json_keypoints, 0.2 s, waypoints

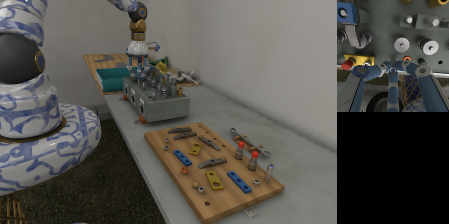R 440 286 120, 0 1 -100, -42 -91 0, 7, tips 0 -11 146, 10 6 146, -10 6 147. Base. Camera 163 -577 354, 41 82 -41, 90 -43 4
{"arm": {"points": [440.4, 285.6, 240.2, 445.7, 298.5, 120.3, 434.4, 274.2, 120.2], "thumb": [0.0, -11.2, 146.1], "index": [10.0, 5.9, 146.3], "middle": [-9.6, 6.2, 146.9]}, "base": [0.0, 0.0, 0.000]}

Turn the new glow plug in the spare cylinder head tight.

{"arm": {"points": [440.7, 285.4, 240.8, 443.7, 300.1, 120.9, 436.9, 272.0, 120.8], "thumb": [0.0, -12.2, 146.1], "index": [11.5, 6.6, 146.7], "middle": [-10.9, 6.8, 147.2]}, "base": [0.2, 0.1, 0.001]}
